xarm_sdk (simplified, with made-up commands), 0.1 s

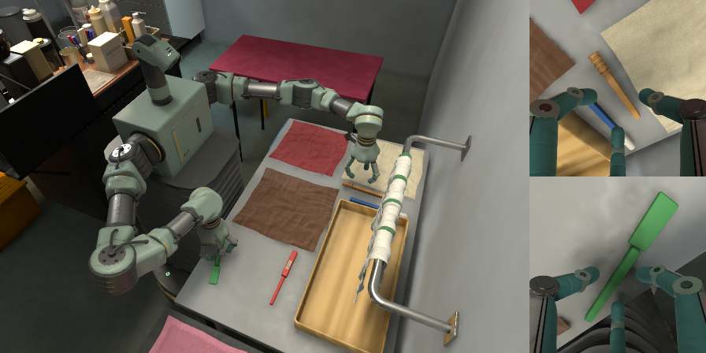R 315 -244 808, 0 0 -100, -95 -32 0, 50, tips 0 -33 146, 29 17 146, -29 17 146. L 666 200 866, 9 0 -100, 8 100 1, 57, tips 0 37 146, 31 -18 146, -32 -18 146. Base. Camera 732 -695 1769, -31 61 -73, 91 42 -4
right.set_servo_cartesian([315.3, -243.5, 808.2, -180.0, 0.2, -71.5])
right.set_gripper_position(301)
right.move_thumb(0.0, -33.2, 146.2)
right.move_index(28.5, 16.9, 146.4)
right.move_middle(-28.8, 16.6, 146.1)
left.set_servo_cartesian([666.0, 200.1, 865.8, 179.7, 5.2, 175.4])
left.set_gripper_position(342)
left.move_thumb(0.0, 37.0, 146.5)
left.move_index(31.4, -17.9, 146.2)
left.move_middle(-31.7, -18.1, 146.2)
base.move(0.0, 0.0, 0.0)

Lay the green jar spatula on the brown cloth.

right.set_servo_cartesian([315.3, -243.7, 805.9, -180.0, 0.2, -71.5])
right.set_gripper_position(303)
right.move_thumb(0.0, -33.8, 146.2)
right.move_index(28.7, 17.1, 146.5)
right.move_middle(-29.0, 16.9, 146.1)
left.set_servo_cartesian([665.9, 200.2, 865.9, 179.6, 5.2, 175.4])
left.set_gripper_position(344)
left.move_thumb(0.0, 36.8, 146.6)
left.move_index(31.2, -17.7, 146.3)
left.move_middle(-31.5, -17.8, 146.3)
base.move(0.1, 0.0, 0.0)
